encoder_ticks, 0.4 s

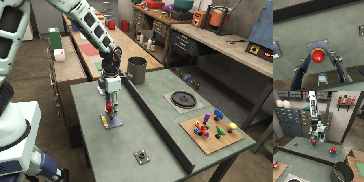R joints 4 24 30 121 -19 39 -155, 405 148 86, 0 0 -100, 22 -98 0, 69. Torso joints 408. Base. Camera 316 -476 635, 26 77 -58, 96 -27 8
2095,2325,2384,3427,1836,2488,289,69,408,0,0,2048

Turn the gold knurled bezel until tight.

2095,2325,2383,3428,1837,2488,292,53,408,0,0,2048
